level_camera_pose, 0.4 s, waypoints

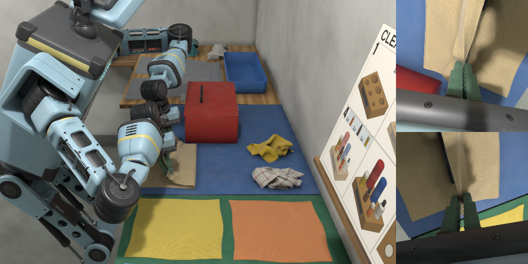R -97 720 1049, 29 96 1, 96 -29 0, 7. L -95 720 1230, 26 96 -1, -96 26 1, 2. Base. Camera 769, 0 48 87, 100 0 0
R476680512529596501596471500007 L476680557526596499404526501002 B500500500

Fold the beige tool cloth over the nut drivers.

R473682512530595501595470500007 L473682557527596499404527501000
